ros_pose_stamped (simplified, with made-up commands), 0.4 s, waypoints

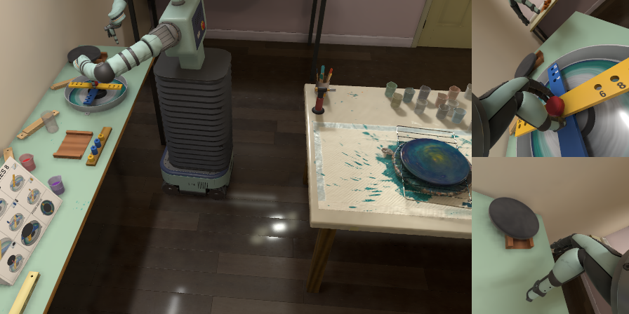R 474 -139 165, 0 1 -100, 71 -70 0, 81, tips 13 -10 103, 18 89 104, 3 90 105. L 486 178 76, 0 2 -100, -36 93 2, 43, tips 13 -12 104, 18 -67 105, 3 -67 105. Base. Camera -536 1916 1376, 10 -70 -71, -99 -14 0
right_pose: {position: {x: 0.4735, y: -0.1390, z: 0.1652}, orientation: {x: -0.923, y: -0.385, z: -0.002, w: 0.002}}
right_gripper: {position: 0.0806}
right_thumb: {thumb_x: 0.0126, thumb_y: -0.0104, thumb_z: 0.1033}
right_index: {index_x: 0.0178, index_y: 0.0890, index_z: 0.1043}
right_middle: {middle_x: 0.0034, middle_y: 0.0896, middle_z: 0.1053}
left_pose: {position: {x: 0.4858, y: 0.1777, z: 0.0757}, orientation: {x: -0.185, y: 0.983, z: 0.008, w: 0.000}}
left_gripper: {position: 0.0429}
left_thumb: {thumb_x: 0.0127, thumb_y: -0.0117, thumb_z: 0.1042}
left_index: {index_x: 0.0178, index_y: -0.0669, index_z: 0.1051}
left_middle: {middle_x: 0.0032, middle_y: -0.0674, middle_z: 0.1047}
base: {forward: 0.0000, left: 0.0000, turn_left: 0.000}

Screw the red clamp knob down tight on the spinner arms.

right_pose: {position: {x: 0.4741, y: -0.1398, z: 0.1646}, orientation: {x: -0.923, y: -0.385, z: -0.002, w: 0.003}}
left_pose: {position: {x: 0.4855, y: 0.1751, z: 0.0758}, orientation: {x: -0.530, y: 0.848, z: 0.003, w: 0.000}}
left_gripper: {position: 0.0431}
left_thumb: {thumb_x: 0.0126, thumb_y: -0.0119, thumb_z: 0.1042}
left_index: {index_x: 0.0178, index_y: -0.0668, index_z: 0.1052}
left_middle: {middle_x: 0.0032, middle_y: -0.0675, middle_z: 0.1047}
base: {forward: 0.0000, left: 0.0002, turn_left: 0.000}
